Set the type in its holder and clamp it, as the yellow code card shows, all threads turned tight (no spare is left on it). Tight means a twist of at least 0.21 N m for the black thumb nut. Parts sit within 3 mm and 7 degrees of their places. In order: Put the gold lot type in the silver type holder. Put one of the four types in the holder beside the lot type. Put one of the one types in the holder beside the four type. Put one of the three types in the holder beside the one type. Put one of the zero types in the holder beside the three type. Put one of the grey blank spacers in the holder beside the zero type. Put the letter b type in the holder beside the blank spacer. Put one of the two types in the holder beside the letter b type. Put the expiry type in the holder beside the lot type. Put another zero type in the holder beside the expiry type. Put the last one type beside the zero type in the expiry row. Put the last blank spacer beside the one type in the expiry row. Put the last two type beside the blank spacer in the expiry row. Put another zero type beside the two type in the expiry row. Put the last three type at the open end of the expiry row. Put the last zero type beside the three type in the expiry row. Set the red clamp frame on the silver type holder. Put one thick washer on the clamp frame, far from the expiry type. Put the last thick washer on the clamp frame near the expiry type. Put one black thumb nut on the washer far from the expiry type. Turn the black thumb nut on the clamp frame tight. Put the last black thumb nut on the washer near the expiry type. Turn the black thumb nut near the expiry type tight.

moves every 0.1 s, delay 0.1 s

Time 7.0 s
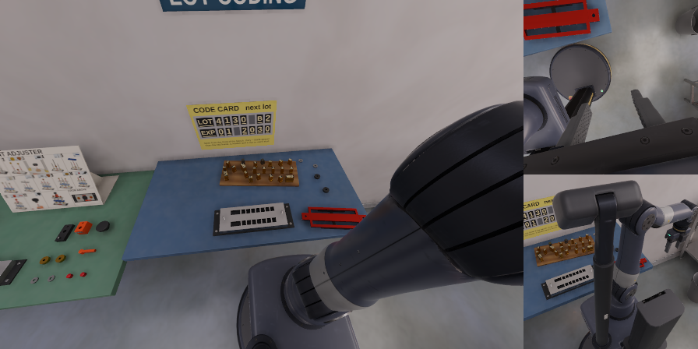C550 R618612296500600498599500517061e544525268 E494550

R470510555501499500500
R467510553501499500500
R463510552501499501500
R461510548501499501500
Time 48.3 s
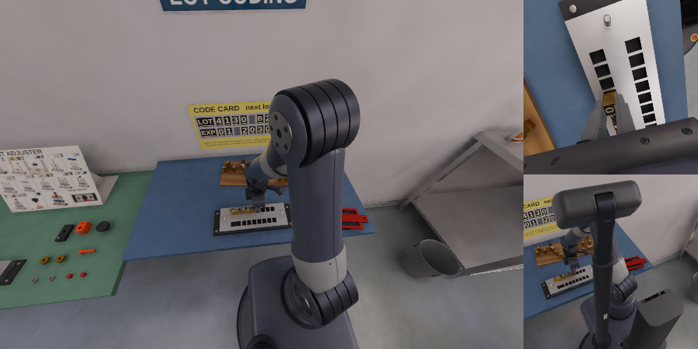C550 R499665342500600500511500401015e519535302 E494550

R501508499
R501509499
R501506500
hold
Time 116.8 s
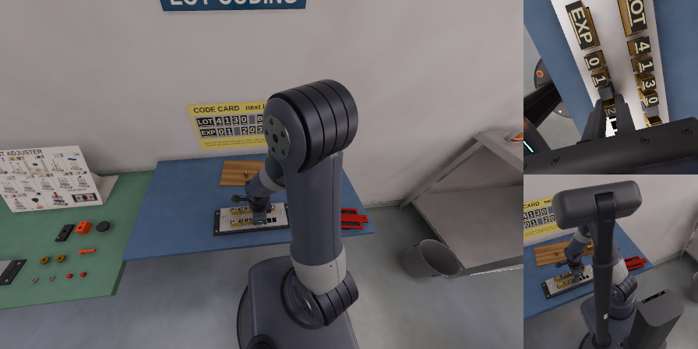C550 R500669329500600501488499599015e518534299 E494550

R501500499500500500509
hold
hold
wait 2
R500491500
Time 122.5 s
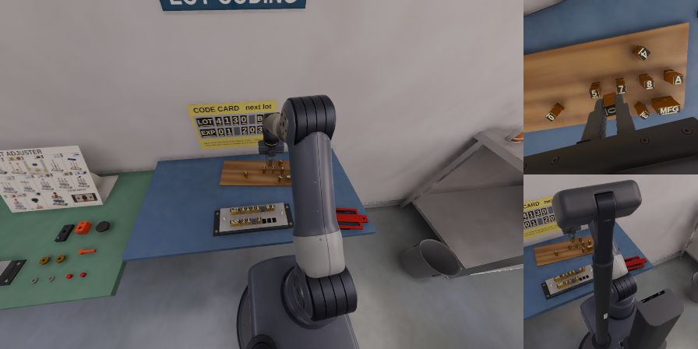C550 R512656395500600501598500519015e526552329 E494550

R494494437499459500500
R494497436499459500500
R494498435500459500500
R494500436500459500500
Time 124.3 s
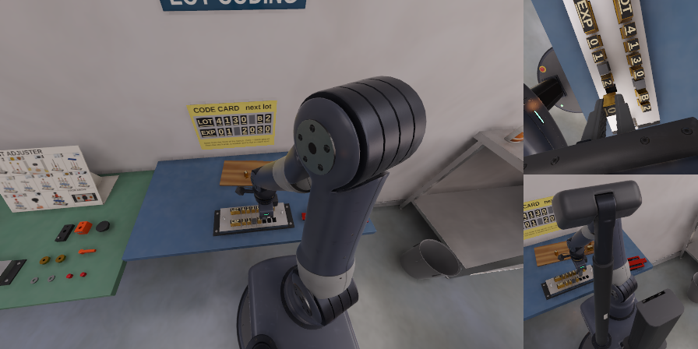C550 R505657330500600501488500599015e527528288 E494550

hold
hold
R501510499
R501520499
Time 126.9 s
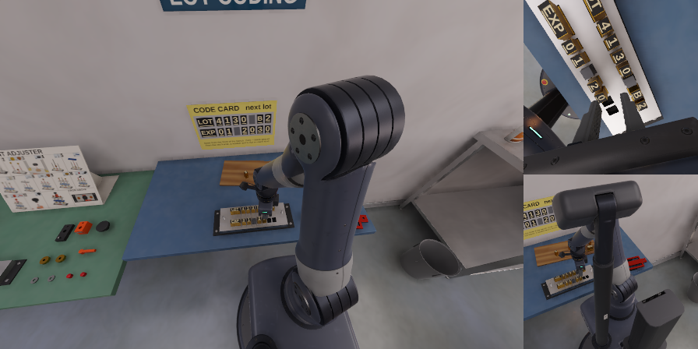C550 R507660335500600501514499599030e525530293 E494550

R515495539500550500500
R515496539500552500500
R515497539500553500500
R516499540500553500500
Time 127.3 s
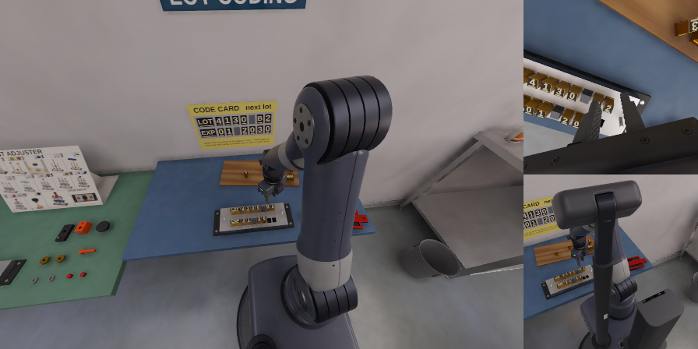C550 R513658352500600500578500562030e528533301 E494550

R516500540501553500500
R516502539500553499500
R515503539500552499500
R515504539500552500500
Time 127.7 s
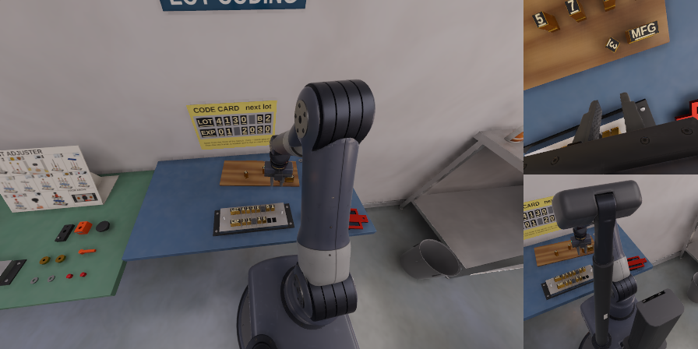C550 R520659370500600500599500487030e530538311 E494550

R514505536500549500500
R512504528500539500500
R508502519501526500500
R504501509501513500500
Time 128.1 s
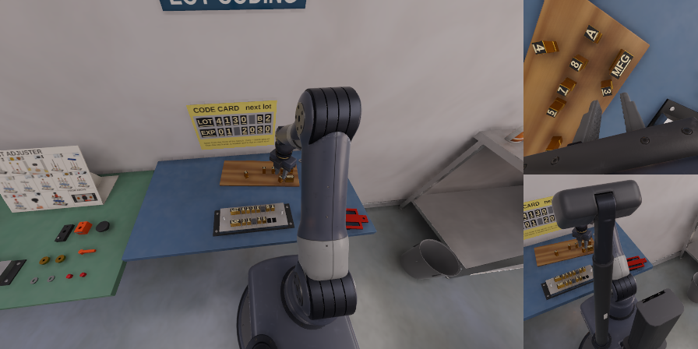C550 R525660384500600500571500430030e532545321 E494550

R501500502
hold
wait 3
R500499498
hold
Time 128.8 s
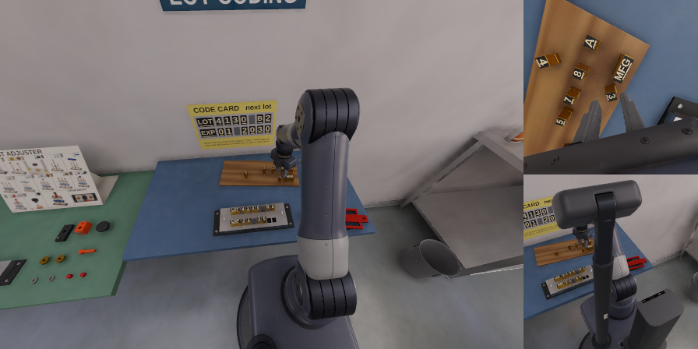C550 R526661385500600500567500425030e532546323 E494550

hold
hold
R501513499
R501525499500499500500
R501523499
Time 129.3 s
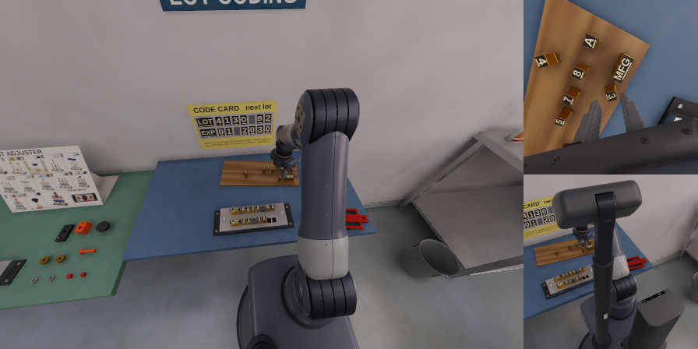C550 R526663385500600500567500425030e532546324 E494550

R501514499
R501506499
R500503499
hold
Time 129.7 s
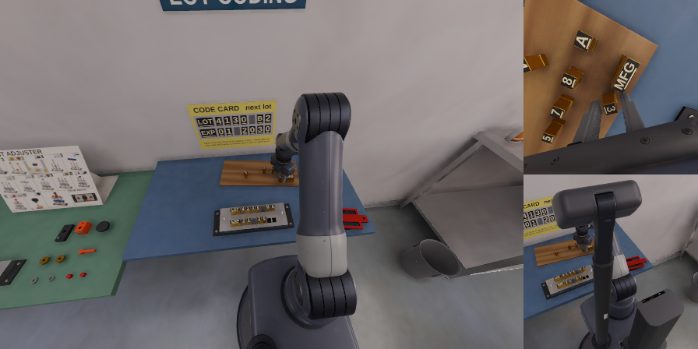C550 R526670385500600500567500426030e532550328 E494550

hold
R501499499500500500470
hold
hold
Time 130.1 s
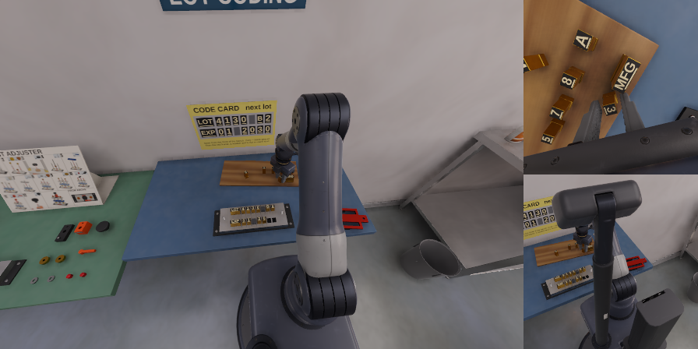C550 R526670385500600500567500426025e532550328 E494550

hold
hold
R500499500
hold
hold
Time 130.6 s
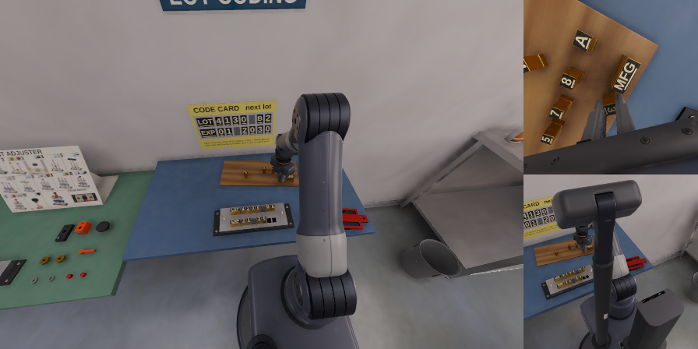C550 R526670385500600500567500426015e532550328 E494550

hold
R501489499
R501479499
R500472499501499500500
R499472497500497500500
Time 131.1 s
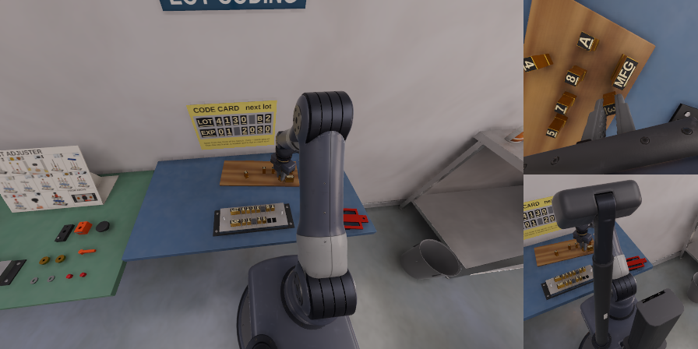C550 R526666385500600500567500426015e532548326 E494550

R497478489500486500500
R495487479500473500500
R492492468500459500500
R489494460500449500500
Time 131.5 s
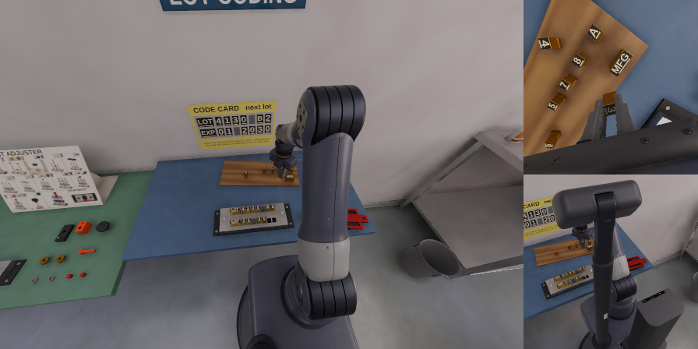C550 R524657380500600500581500442015e532542318 E494550

R488494457500444500500
R489495457500444500500
R489497457500444500500
R489499458499444500500
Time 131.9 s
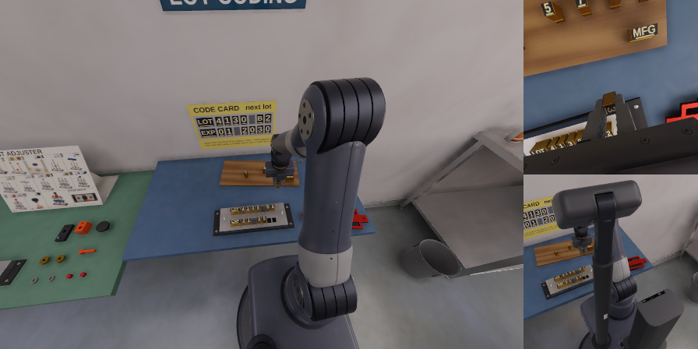C550 R520655363500600501598499518015e530535306 E494550

R489501458499445500500
R489502458500445500500
R489503457500444500500
R489504460499446500500
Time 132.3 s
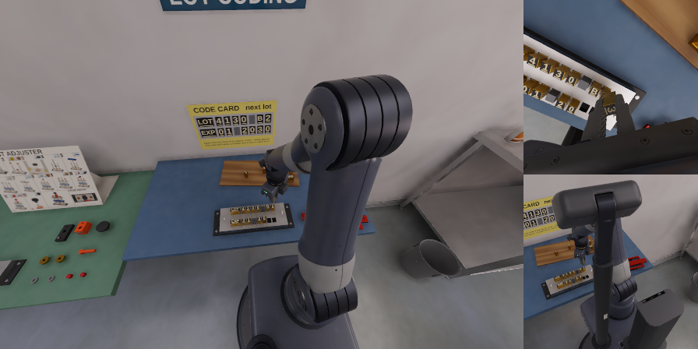C550 R515656345501600501552499585015e529530295 E494550

R492503469499459500500
R495502479499472500500
R498501490500486500500
R500500497500496500500
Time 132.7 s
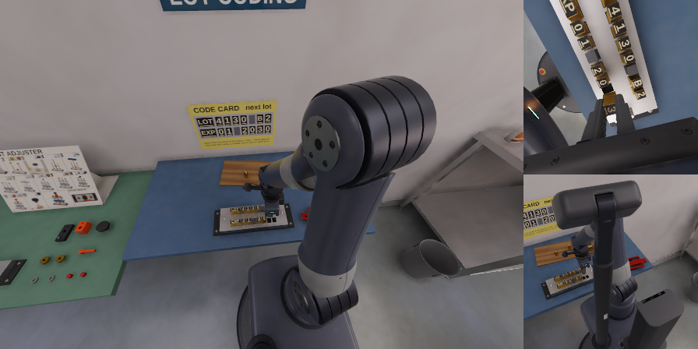C550 R511657332501600501496499600015e529528288 E494550

hold
hold
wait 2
R501500501
hold
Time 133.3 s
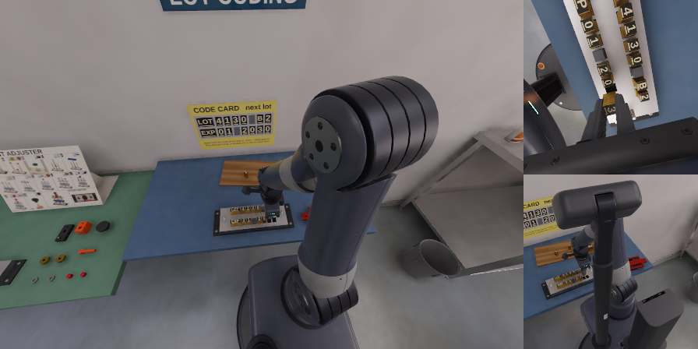C550 R511657330501600500488500599015e528528288 E494550

hold
hold
R500510500
R500520499501500500500
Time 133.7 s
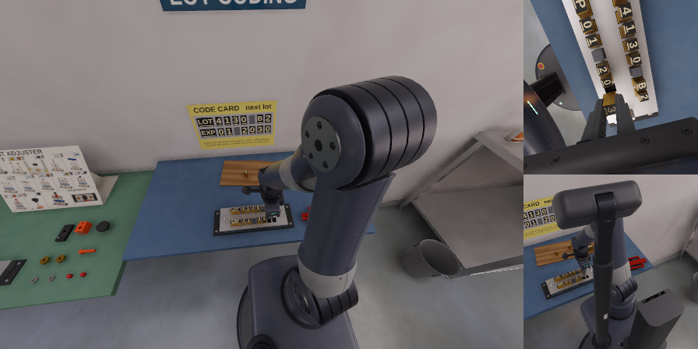C550 R511658331501600500488500599015e528528288 E494550

R501519499
R501513499
R501510500
R501508500
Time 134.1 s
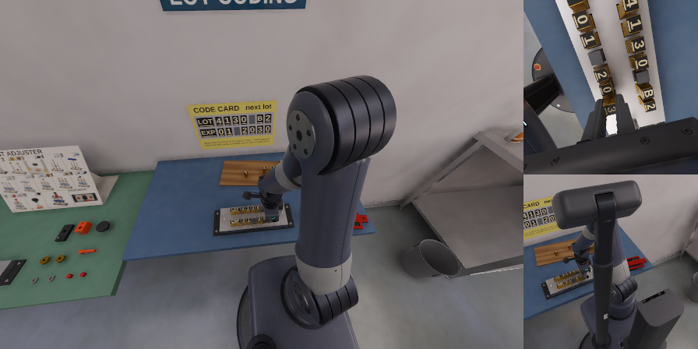C550 R511666330501600501488499599015e525531296 E494550

R501508500
R501508500
R500505500
hold
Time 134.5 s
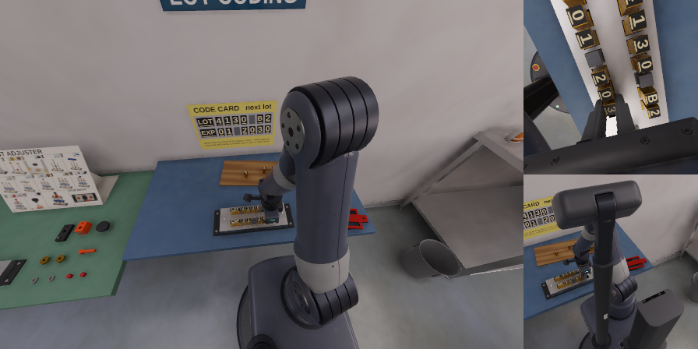C550 R511669330501600501488499599015e523533300 E494550

hold
R501501500500500500510
R501501500500500500509
hold
hold
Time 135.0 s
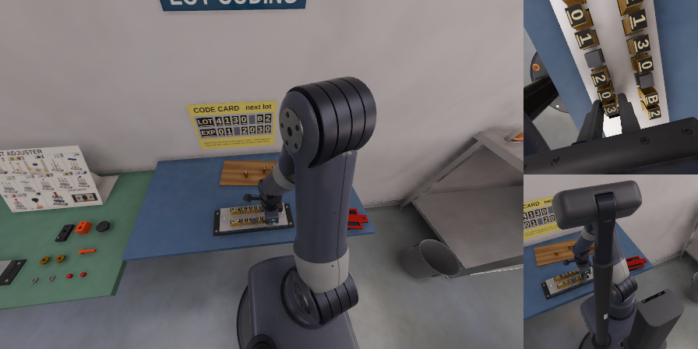C550 R511670331501600501488499599025e523533300 E494550

hold
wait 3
R500491500
R500482500
R499479503
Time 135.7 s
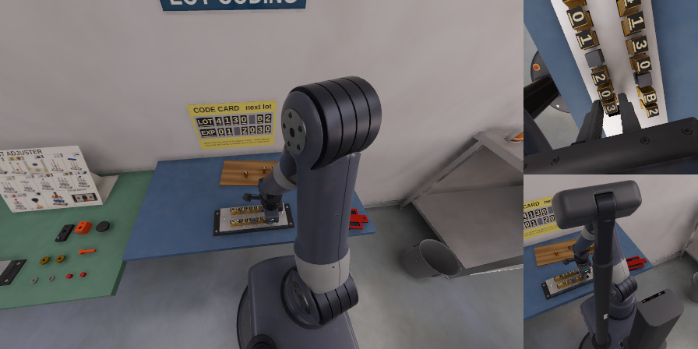C550 R511667331501600501488499599024e524532299 E494550

R497481508500498500506
R490486523500495500500
R483491538499493501500
R479494548499491501500
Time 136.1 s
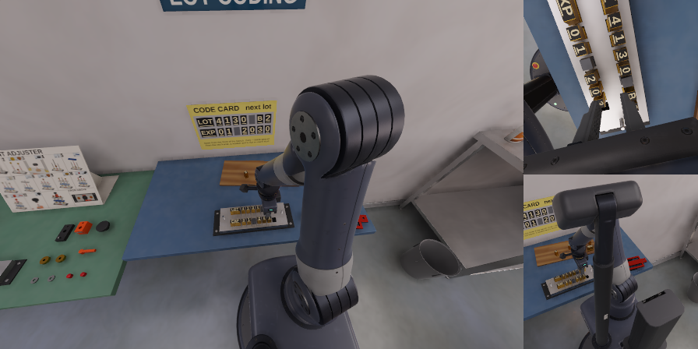C550 R507660338501600501484499599030e526530294 E494550

R478495551500489500500
R477497553500489500500
R477499553500489501500
R477501553500489501500
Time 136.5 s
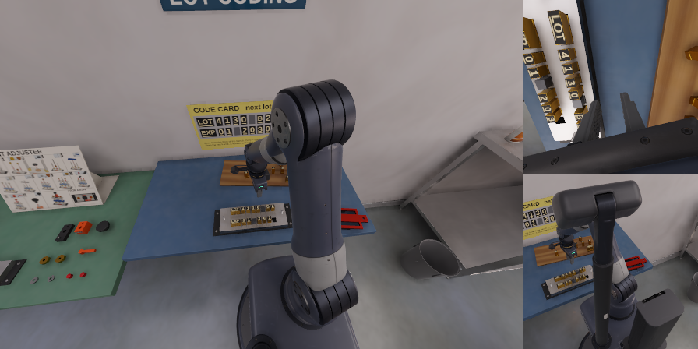C550 R497658360501600500469500595030e521536306 E494550

R477502553500489500500
R477504552501490500500
R478505550501490501500
R483505539501492501500
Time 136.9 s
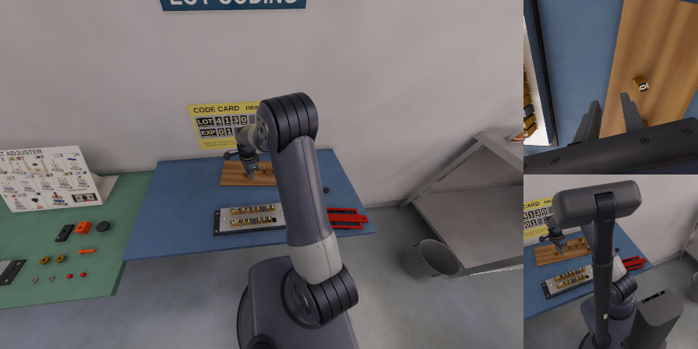C550 R488659380501600500455501589030e514547320 E494550

R489503525501495501500
R495500512
hold
hold
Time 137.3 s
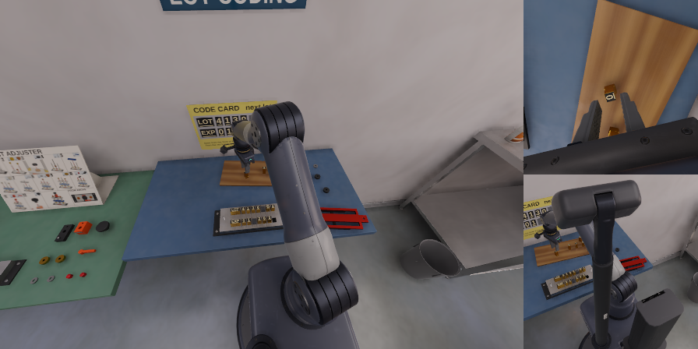C550 R483661392500600500448500585030e511556328 E494550

hold
hold
hold
R501499498
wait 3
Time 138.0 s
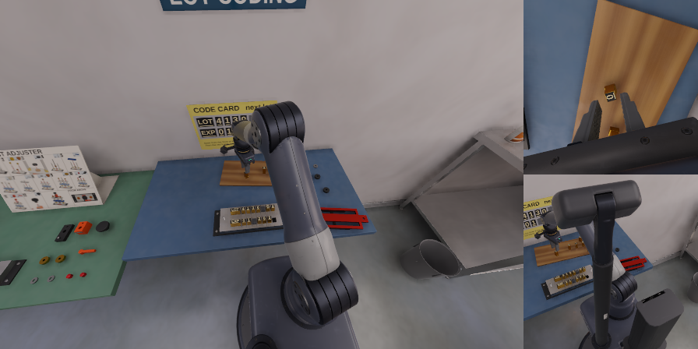C550 R483661392500600500448500585030e511555328 E494550

R501512499
R501524499
R501523500
R501513500
R501506499
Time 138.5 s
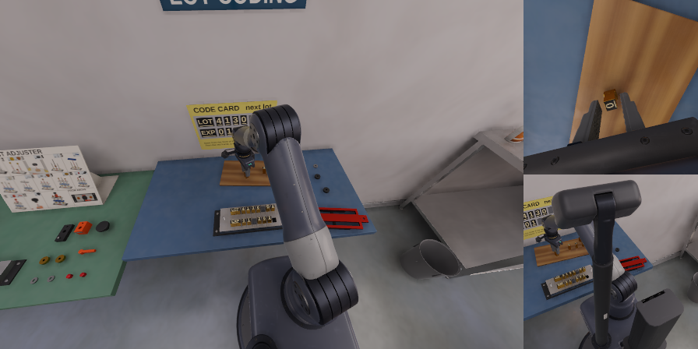C550 R483668392500600500448500585030e510559330 E494550

hold
R501500499
R501500499500500500470
hold
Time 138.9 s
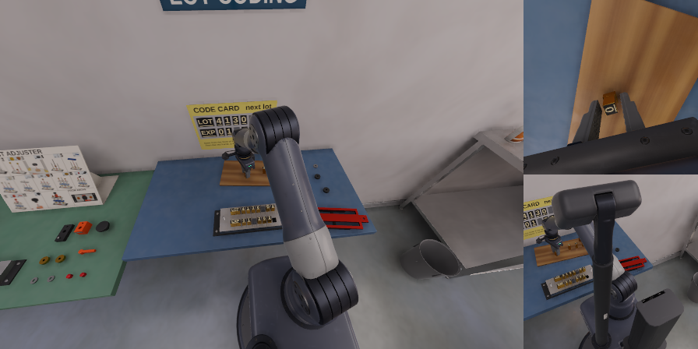C550 R483670392500600500448500585030e510560331 E494550

hold
hold
hold
hold
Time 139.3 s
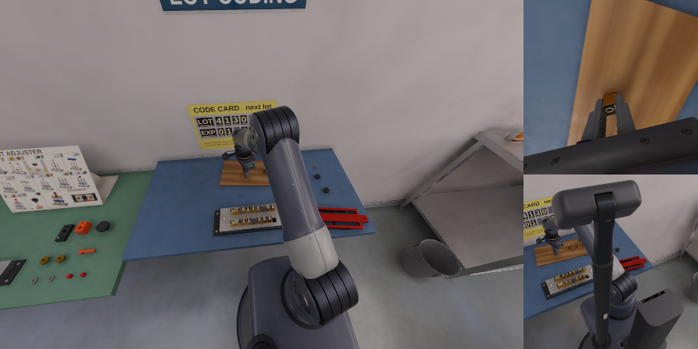C550 R483670392500600500448500585015e510560331 E494550

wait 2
R501489499
R501479499
R501472499
R502471498500502500500
R505479492500513500500
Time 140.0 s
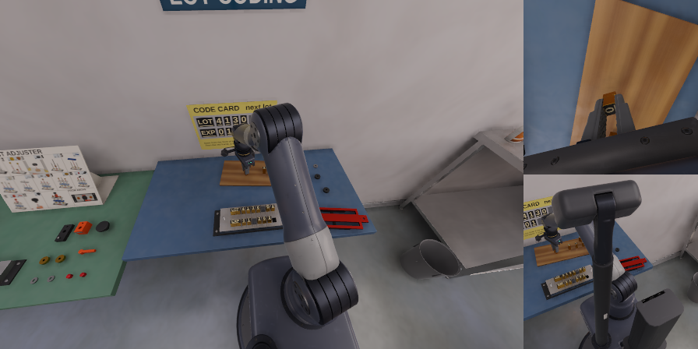C550 R483663392500600500448500585015e511556329 E494550

R509488484500526500500
R513493475500539500500
R517493469499548500500
R518494468499552500500
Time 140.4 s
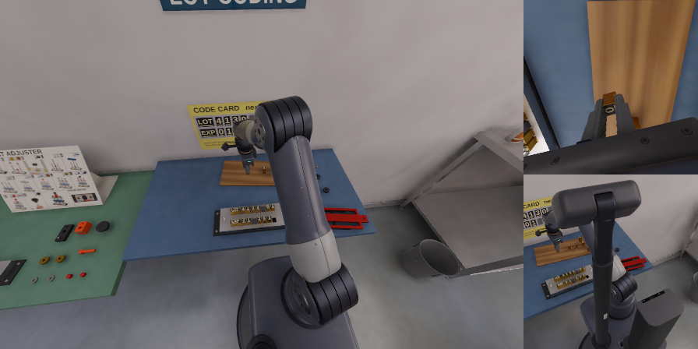C550 R485657387500600501473499596015e514549323 E494550

R518495468500554500500
R517496468500553499500
R517496468499553499500
R517497467499553500500
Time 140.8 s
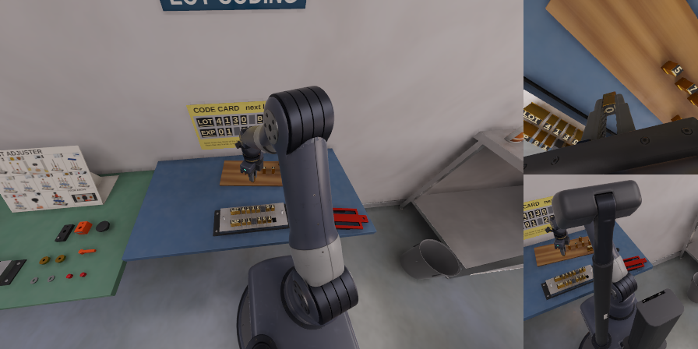C550 R493655374500600501548500588015e518541314 E494550

R517498468500553500500
R518499468500553499500
R518499468500553499500
R517500468500552500500
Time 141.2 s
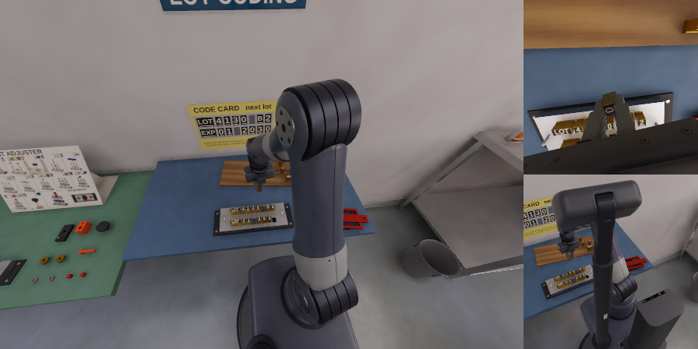C550 R501655359500600501599500516015e523535305 E494550

R518501468500554500500
R518502469500553500500
R517503468500553500500
R517503468500552500500
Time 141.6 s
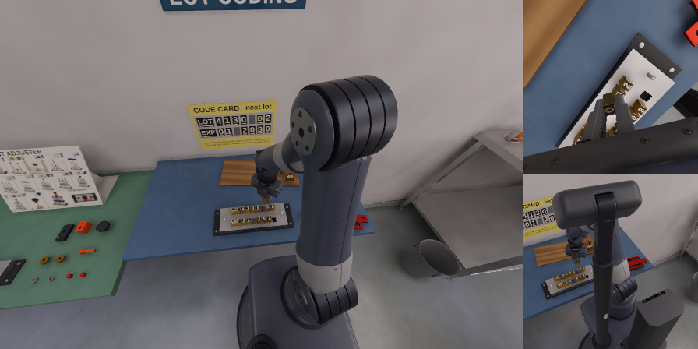C550 R508656345500600501581500441015e527531296 E494550

R516503470500550500500
R513502477499539500500
R509501484499527500500
R504500493500513499500
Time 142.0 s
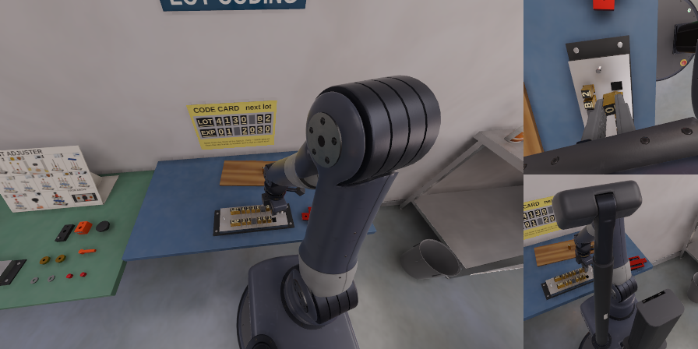C550 R515657333500600500523500403015e530528289 E494550

R501500498
R501500499500500500500
hold
R501499500
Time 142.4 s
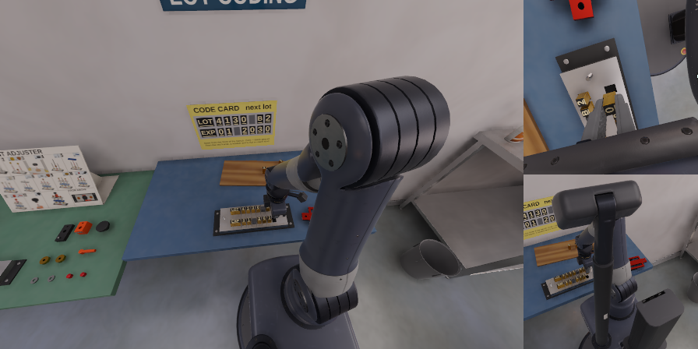C550 R516657331501600500512500401015e531528288 E494550

hold
hold
R500500500
R500500501
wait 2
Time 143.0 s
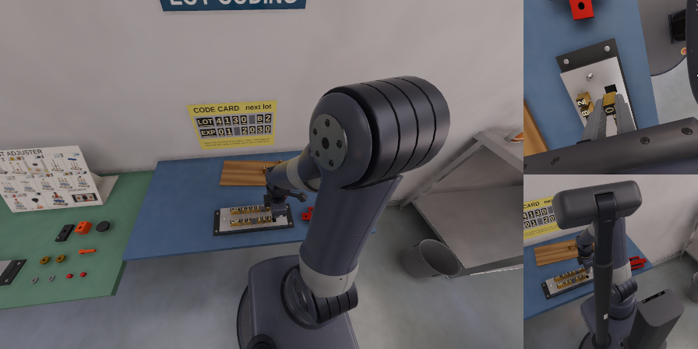C550 R516657331501600500512500401015e530528288 E494550

hold
R500510499500501499500
R500520498500501498500
R500520499500500498500
R501513500
